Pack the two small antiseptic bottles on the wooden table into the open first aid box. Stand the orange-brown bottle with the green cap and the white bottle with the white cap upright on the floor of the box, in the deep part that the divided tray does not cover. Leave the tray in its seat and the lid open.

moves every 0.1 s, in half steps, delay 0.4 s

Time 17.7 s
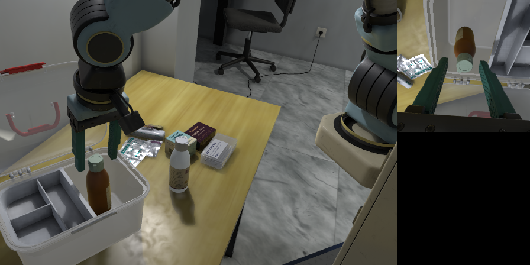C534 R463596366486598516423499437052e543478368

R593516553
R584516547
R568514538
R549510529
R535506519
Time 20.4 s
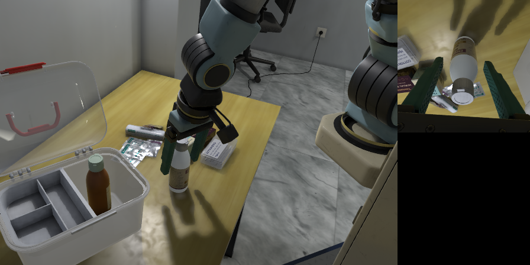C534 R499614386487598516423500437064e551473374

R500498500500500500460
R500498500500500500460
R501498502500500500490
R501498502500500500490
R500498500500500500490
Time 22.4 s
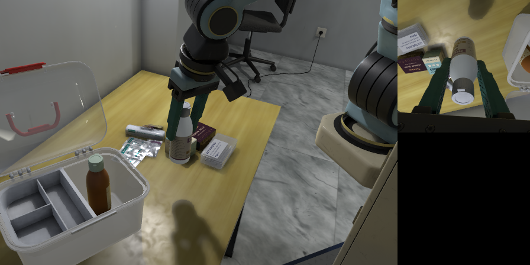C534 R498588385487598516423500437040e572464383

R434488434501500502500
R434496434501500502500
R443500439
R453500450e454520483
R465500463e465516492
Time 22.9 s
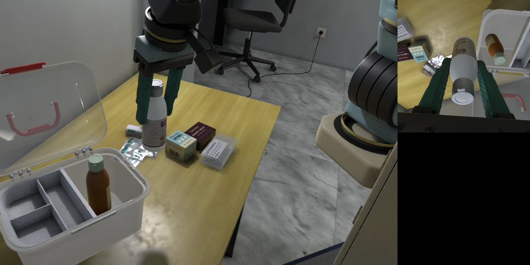C534 R485577371487598516422500437040e568465381

R477500477
R489500488
R498498497
hold
hold
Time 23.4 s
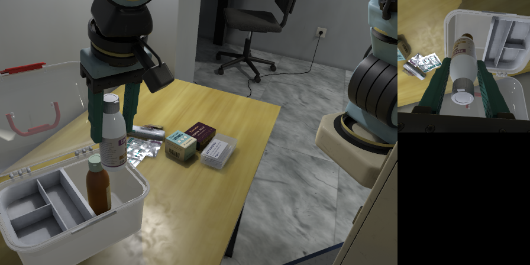C534 R472578357487598517423500437040e554471373

hold
R502526499
R502558496
R502582496
R502594499
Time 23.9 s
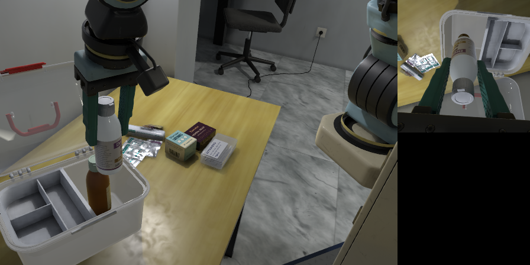C534 R471578356487598516423500437040e554471373

R501600502
R501596502
R502572499
R502544499
R502524499
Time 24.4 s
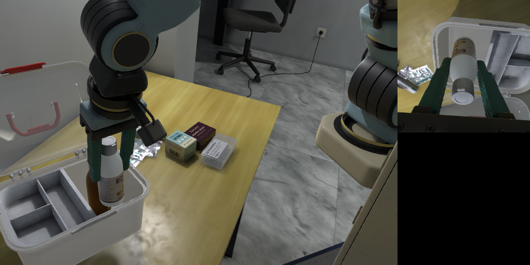C534 R471601356487598517423500437040e544478367

R501512502
R501504502
hold
hold
R500500500499500498514
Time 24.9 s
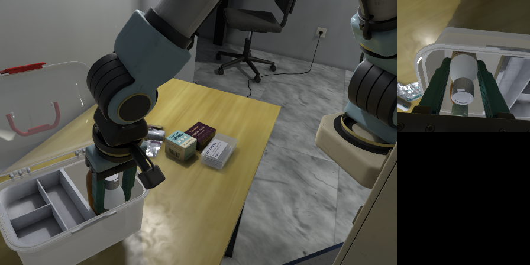C534 R472613355487598516423500437040e538483364

R500500500499500498509
R500500500500500500500
hold
hold
R503498501
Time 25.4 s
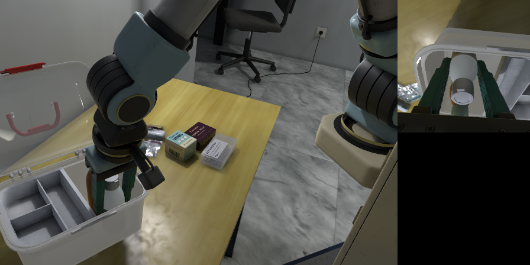C534 R471613356487598516423500437045e537483364

hold
hold
hold
R500468500
R500434500
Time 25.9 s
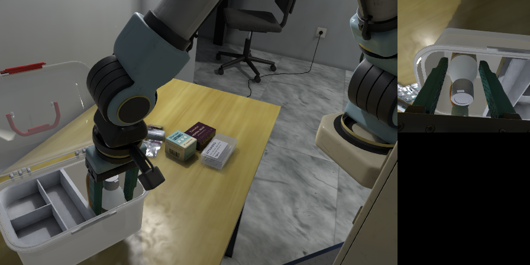C534 R472614355487598516423500437049e537483364

R501408502
R503396501
R507394493
R515402483
R526422470e540476516
R533446463e530482516
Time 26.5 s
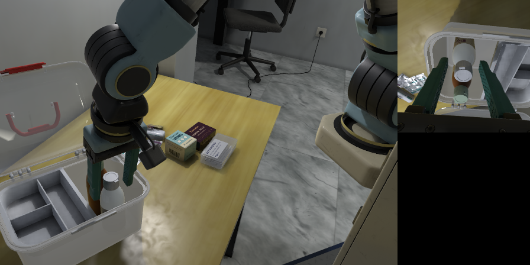C534 R472601355487598516423500437049e544478367

R528468466e520490508
R520482476
R511492488
hold
hold
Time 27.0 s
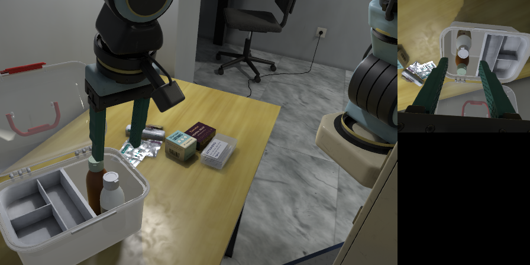C534 R478577348487598516423500437049e557470373

hold
hold
hold
hold
hold
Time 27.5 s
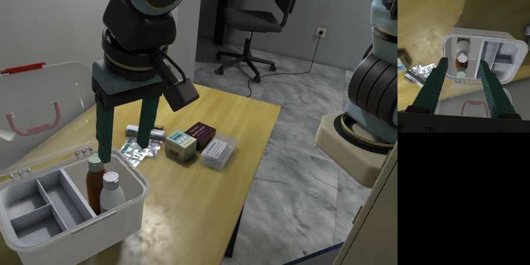C534 R480576346487598516423500437049e558470373

hold
hold
hold
hold
hold
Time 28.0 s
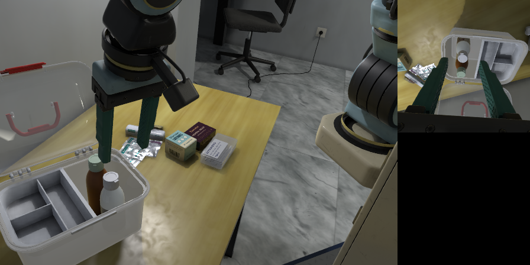C534 R479576346487598516423500437049e558470373

done
